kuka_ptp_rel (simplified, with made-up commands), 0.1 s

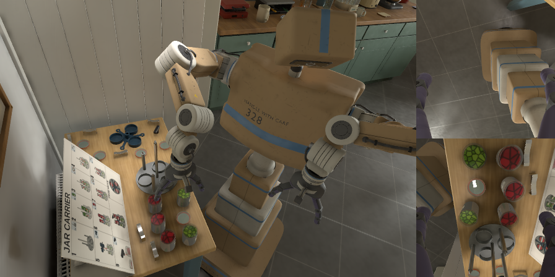R joints 118 3 -120 78 -67 32 -159, 444 -123 223, 0 0 -100, 80 -61 0, 126, tips 0 -74 146, 0 74 147. L joints 132 28 -107 129 -69 30 -80, 295 197 273, 0 0 -100, -1 -100 0, 126, tips 0 75 146, 0 -74 147. Torso joints 534. Base. Camera 835 168 955, -63 -35 -70, -57 82 10

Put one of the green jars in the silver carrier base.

R: PTP_REL {A1 0.14, A2 1.41, A3 0.74, A4 2.69, A5 0.00, A6 -1.19, A7 1.19}
